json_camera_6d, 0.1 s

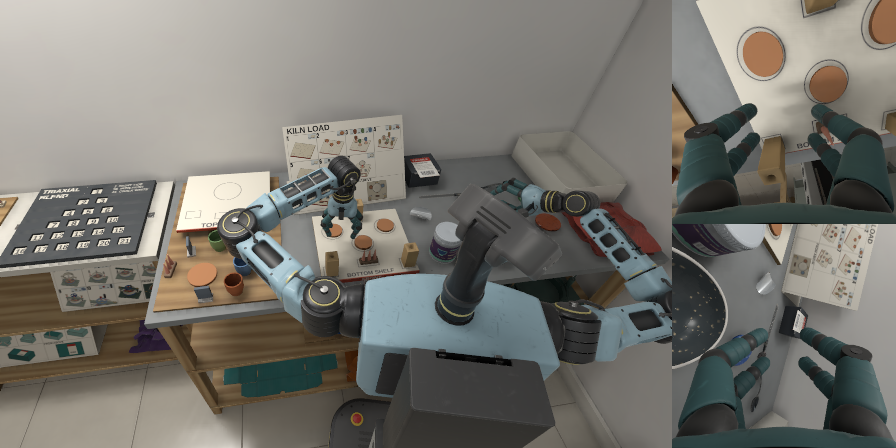R 492 -78 1113, -59 -12 80, -32 -87 -37, 32, tips 18 -24 131, 19 24 131, -19 25 131, -19 -24 131. L 17 17 1122, -2 69 72, 99 9 -6, 56, tips 19 36 131, 19 -36 131, -19 -36 131, -19 36 131. Base. Camera 918, 2 -70 -72
{"right": {"position": [0.492, -0.078, 1.113], "rotation": [-0.740, 0.470, -0.482, -0.316, -0.875, -0.367], "gripper": 0.032, "thumb": [0.018, -0.024, 0.131], "index": [0.019, 0.024, 0.131], "middle": [-0.019, 0.025, 0.131], "ring": [-0.019, -0.024, 0.131]}, "left": {"position": [0.017, 0.017, 1.122], "rotation": [0.101, -0.717, 0.689, 0.995, 0.086, -0.057], "gripper": 0.056, "thumb": [0.019, 0.036, 0.131], "index": [0.019, -0.036, 0.131], "middle": [-0.019, -0.036, 0.131], "ring": [-0.019, 0.036, 0.131]}, "base": [0.000, 0.000, 0.000]}

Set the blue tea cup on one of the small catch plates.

{"right": {"position": [0.492, -0.078, 1.114], "rotation": [-0.740, 0.470, -0.481, -0.318, -0.875, -0.366], "gripper": 0.032, "thumb": [0.018, -0.024, 0.131], "index": [0.019, 0.024, 0.131], "middle": [-0.019, 0.025, 0.131], "ring": [-0.019, -0.024, 0.131]}, "left": {"position": [-0.048, 0.022, 1.097], "rotation": [0.101, -0.710, 0.697, 0.995, 0.090, -0.053], "gripper": 0.056, "thumb": [0.019, 0.036, 0.131], "index": [0.019, -0.036, 0.131], "middle": [-0.019, -0.036, 0.131], "ring": [-0.019, 0.036, 0.131]}, "base": [0.000, 0.000, 0.000]}
